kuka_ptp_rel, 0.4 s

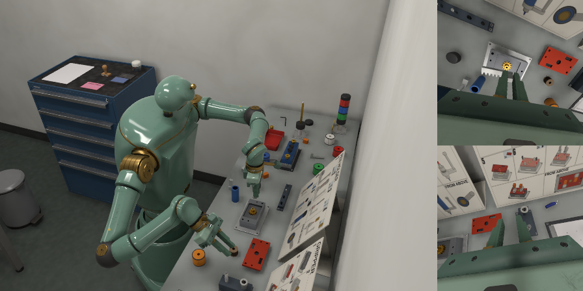R joints 21 64 2 138 75 -96 -109, 502 -352 159, 74 0 -67, 0 -100 0, 26. L joints 106 1 -83 80 128 -118 -54, 508 -59 158, 7 -1 -100, 12 -99 2, 11. Torso joints 232. Base. Camera 797 -1071 1157, -32 74 -59, 93 38 -4

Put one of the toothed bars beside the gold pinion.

R: PTP_REL {A1 0.14, A2 0.02, A3 -0.14, A4 0.07, A5 0.01, A6 -0.11, A7 0.14}
L: PTP_REL {A1 -6.74, A2 -3.49, A3 -0.23, A4 -1.16, A5 -8.55, A6 3.02, A7 -6.82}
L: GRIP(0.0)
